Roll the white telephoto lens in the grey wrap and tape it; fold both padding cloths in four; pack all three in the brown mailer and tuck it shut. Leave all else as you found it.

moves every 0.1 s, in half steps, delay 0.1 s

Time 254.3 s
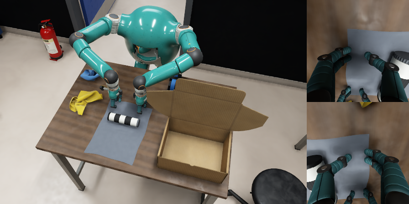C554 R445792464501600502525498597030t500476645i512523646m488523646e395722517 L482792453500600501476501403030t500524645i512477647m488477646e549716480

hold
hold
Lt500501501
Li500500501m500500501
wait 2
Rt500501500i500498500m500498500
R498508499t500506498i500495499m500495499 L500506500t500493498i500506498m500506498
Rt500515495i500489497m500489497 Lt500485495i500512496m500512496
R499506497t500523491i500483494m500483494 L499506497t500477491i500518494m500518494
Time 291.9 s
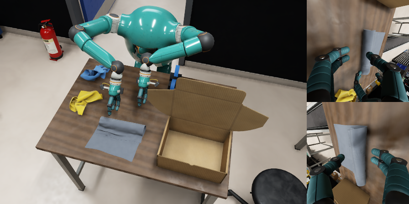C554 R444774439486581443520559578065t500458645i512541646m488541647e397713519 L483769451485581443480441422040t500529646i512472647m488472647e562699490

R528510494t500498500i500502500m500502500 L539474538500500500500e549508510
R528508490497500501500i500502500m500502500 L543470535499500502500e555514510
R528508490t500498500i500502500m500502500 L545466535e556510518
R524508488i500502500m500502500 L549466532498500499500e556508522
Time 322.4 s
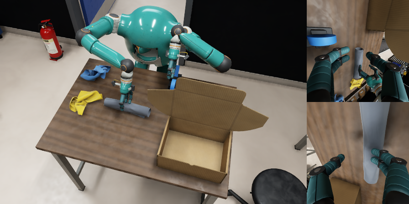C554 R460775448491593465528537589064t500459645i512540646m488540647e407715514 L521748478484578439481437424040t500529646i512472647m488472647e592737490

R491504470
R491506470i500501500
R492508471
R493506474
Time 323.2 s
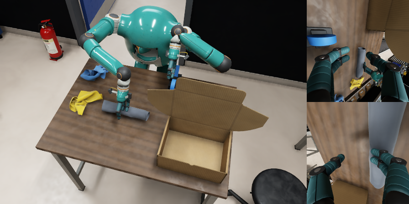C554 R456777437491593465528537589063t500459645i512539646m488539646e411719511 L521748478484578439481437424040t500529646i512472647m488472647e592737490

R496506487i500503501
R497506489
R497504492
hold
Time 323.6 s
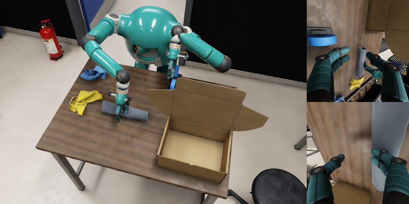C554 R455778433491593464528537589065t500459645i512540647m488540646e413721510 L521748478484578439481437424040t500529646i512472647m488472647e592737490

hold
R500502500
hold
hold
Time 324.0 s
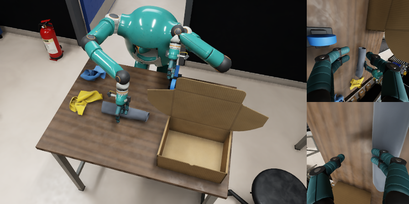C554 R455778432491593464528537589065t500459645i512540647m488540646e413721510 L521748478484578439481437424040t500529646i512472647m488472647e592737490

hold
Ri500502499
R500500500
R501494498
R501488498m500500501
R500482500i500500501
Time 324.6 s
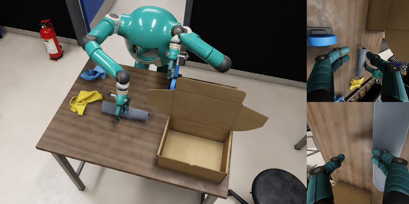C554 R455778432491593464528537589065t500459645i512541646m488541646e413721510 L521748478484578439481437424040t500529646i512472647m488472647e592737490

R501478503i500499500m500499500
R505478516i500498500
R509480531e487474511
R508488540
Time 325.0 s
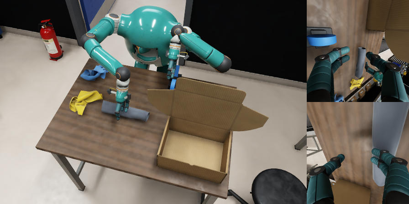C554 R456774435491593464528537588065t500459645i512541646m488540647e413719511 L521748478484578439481437424040t500529646i512472647m488472647e592737490

R509494543
R509506543 L500502500
R509512539
R508516529
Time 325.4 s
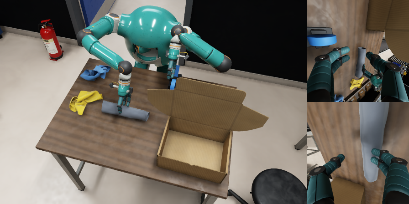C554 R458773443491593464528537588064t500459645i512540646m488540647e408714514 L521748478484578439481437424040t500529646i512472647m488472647e592737490

R505518521
R503518513
R503514508
R502508505
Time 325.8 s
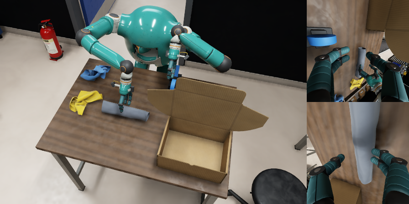C554 R459776447491593464528537588064t500459645i512540646m488540647e406715514 L521749478484578439481437424040t500529646i512472647m488472647e592737490

hold
hold
B499500500
B493500500
R500500500 B482500500
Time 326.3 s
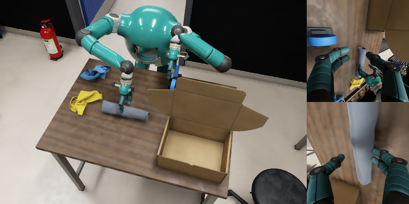C554 R459777448491593464528537589064t500459645i512540646m488540647e406715514 L521749478484578439481437424040t500529646i512472647m488472647e592737491

B468500500
B456500500
B446500501
B441500501
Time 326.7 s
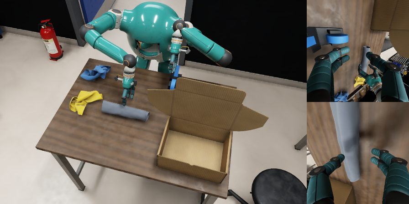C554 R463777463491593464528537589064t500459645i512540646m488540647e409715526 L525749493484578439481437424040t500529646i512472647m488472647e595737502

B438500500
B438500500
B441500501
B447500501
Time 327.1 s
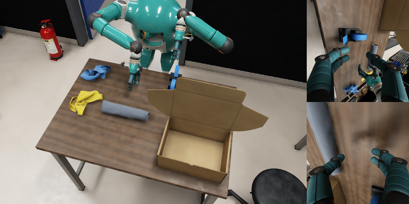C554 R469777486491593464528537589064t500459645i512540646m488540647e416715552 L531748516484578439481437424040t500529646i512472647m488472647e602737528

B456500500
B467500500
B480500500
hold
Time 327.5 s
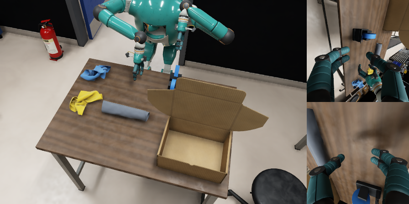C554 R474777505491593464528537588064t500459645i512540646m488540647e421715571 L536748536485578439481437425040t500529646i512472647m488472647e607737548

hold
hold
hold
hold
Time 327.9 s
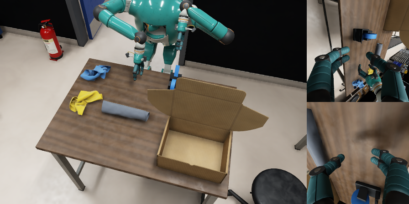C554 R474778506491593464528537589064t500459645i512540646m488540647e421715572 L536749536485578439481437424040t500529646i512472647m488472647e607737549

hold
hold
hold
Lt500503501i500497501m500497501
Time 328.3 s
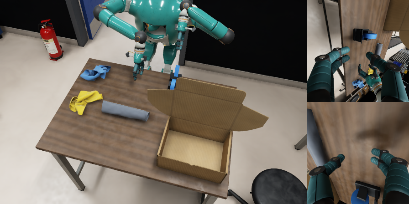C554 R474777506491593464528537589064t500459645i512540646m488540647e421715572 L536749537485578439481437424040t500529646i512472647m488472647e607737549

Lt500515504i500485503m500485503
Lt500531504i500474503m500469503
Lt500537500i500461499m500465500
Lt500532496i500470498m500468497
Lt500520495i500478496m500480496
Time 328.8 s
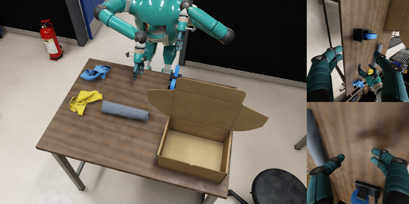C554 R474777507491593464528537589064t500459645i512540646m488540647e421715572 L536749537485578439481437424091t500555650i512448650m488446650e607737549

Lt500511497
hold
Lt500501500
Lt500498500i500501500m500501500
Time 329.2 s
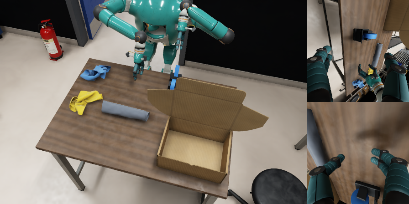C554 R474777507491593464528537589064t500459645i512540646m488540647e421715572 L536749537485578439481437424126t500576645i512427647m488427647e607737549

Lt500497501i500502501m500502501
L499502497t500493502i500506502m500506502e508492506
L501504494t500496500i500501500m500501500e516486513
L501504494t500491503i500507502m500507502e517490511
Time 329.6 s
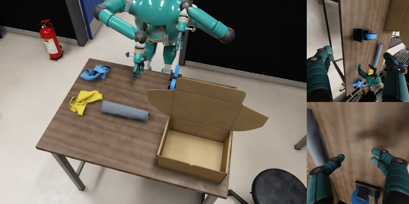C554 R474777507491593464528537589064t500459645i512540646m488540647e421715573 L536749537485578439481437424124t500571647i512430648m488430648e608737550

L500508491t500500499i500501499m500501499e512494511
L499508488t500498499i500503499m500503499e512494511
L500510487t500494498i500508499m500508499e514496512
L501510485t500491499i500510499m500509499e520494515
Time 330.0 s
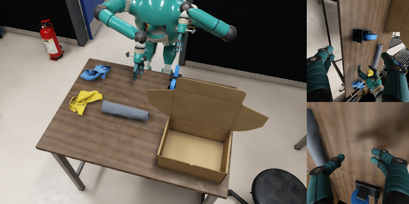C554 R474777507491593464528537589064t500459645i512540646m488540647e421715572 L536750534485578439481437424116t500567647i512434647m488434647e611735552

L502512483497500501500t500491499i500510499m500510499e515496514
L499512484t500493499i500510499m500510499e512498511
L499514484t500494500i500511500m500511500e511498510
L500512482t500494500i500513500m500512500
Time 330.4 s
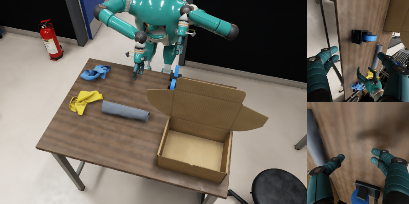C554 R474777507491593464528537589064t500459645i512540646m488540647e421715573 L536753531485577438481436425095t500557646i512445646m488445646e614734555

L502512483t500493500i500513500m500513500
L501512485t500493500i500512500m500512500
L498512486t500492500i500512500m500512500
L500510487t500492500i500512500m500512500
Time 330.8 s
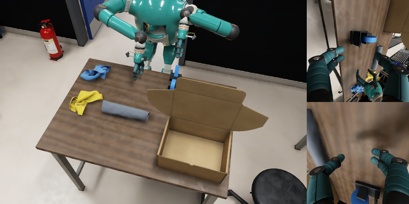C554 R474777507491593464528537589064t500459645i512540646m488540647e421715572 L536756527484577438481436425071t500549646i512461646m488461646e616735556

L499508488498502499500t500491500i500512500m500512500
L500506491t500491500i500511500m500512500
L499504493t500489500i500505500m500506500
L501504494t500488500i500505500m500505500
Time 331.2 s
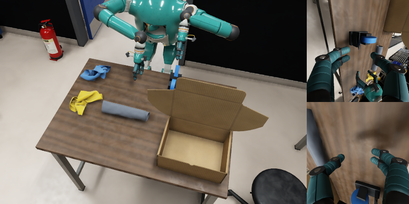C554 R474777507491593464528537589064t500459645i512540646m488540647e421715572 L536757525484577438480436426047t500539646i512474647m488474647e616736556

Lt500488500i500504500m500504500
Lt500493500i500501500m500502500
L500500500t500492497i500508498m500508498
Lt500496500i500501500m500501500
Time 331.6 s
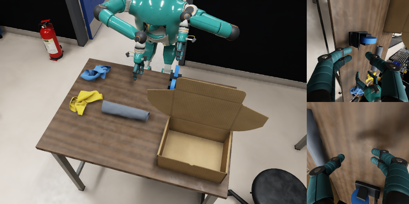C554 R474777507491593464528537589064t500459645i512540646m488540647e421715572 L536758524484577438480436426032t500527646i512478646m488478647e616736557

Lt500492498i500505499m500505499
Lt500486496i500510497m500510497
Lt500499500i500501500m500501500
Lt500504502i500496501m500496501
